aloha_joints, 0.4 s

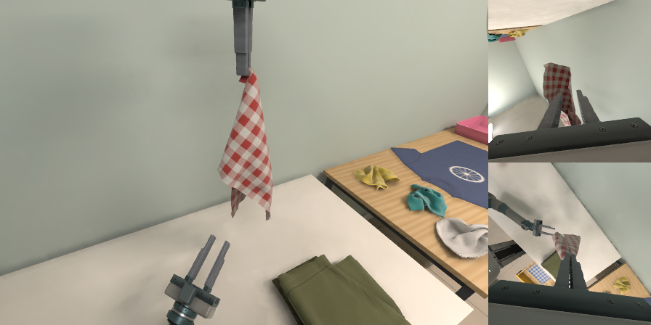R joints 142 7 -131 58 -32 97 157, 638 -90 1451, 0 -1 -100, 85 -53 0, 3. L joints 10 29 -58 112 76 31 123, 535 -3 1009, 77 -54 34, 58 82 0, 36. Torso joints 805. Base. Head -9 34. Camera 143 -13 1549, 82 -13 -56, -16 -99 0
[0.182, 0.509, -1.018, 1.955, 1.323, 0.539, 2.144, 0.28, 2.474, 0.119, -2.292, 1.015, -0.564, 1.696, 2.740, 0.02, 0.805, 0.000, 0.000, 0.000, -0.157, 0.594]

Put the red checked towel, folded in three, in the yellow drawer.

[0.164, 0.362, -0.963, 1.905, 1.373, 0.555, 1.974, 0.28, 2.474, 0.118, -2.293, 1.014, -0.564, 1.697, 2.740, 0.05, 0.805, 0.000, 0.000, 0.000, -0.157, 0.596]
